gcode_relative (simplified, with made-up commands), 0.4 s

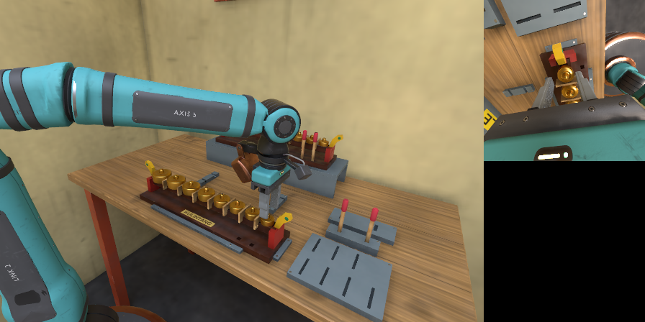R 522 -115 111, 0 0 -100, -91 -41 0, 43. Base. Camera 180 -533 479, 48 78 -41, 85 -52 1

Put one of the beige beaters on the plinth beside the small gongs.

G91 G1 X64.9 Y-29.5 Z38.1 A0.1 B0.1 C0.0 S27.7
